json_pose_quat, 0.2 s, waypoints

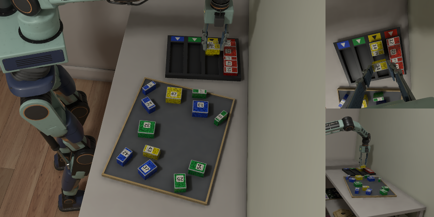R 626 -109 95, -1 -1 -100, 97 -26 0, 49. Base. Camera 113 -1249 1288, 17 59 -79, 97 -25 2
{"arm": {"position": [0.626, -0.109, 0.095], "rotation": [0.000, 0.794, 0.608, -0.004], "gripper": 0.049}, "base": [0.000, 0.000, 0.000]}

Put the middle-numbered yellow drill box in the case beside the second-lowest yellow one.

{"arm": {"position": [0.630, -0.097, 0.086], "rotation": [0.003, 0.804, 0.594, -0.002], "gripper": 0.043}}
